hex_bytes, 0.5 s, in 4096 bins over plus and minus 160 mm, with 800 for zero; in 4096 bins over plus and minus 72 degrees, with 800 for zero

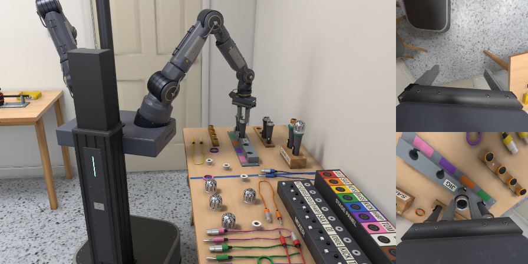R 223 604 1614, 0 100 0, -74 0 67, 31. L -681 447 1893, 0 100 0, -96 0 27, 110. Base. Camera 734, 0 38 92, 100 0 0

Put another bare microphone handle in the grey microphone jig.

7FD8048018008008008DB800800800800800800000800800800
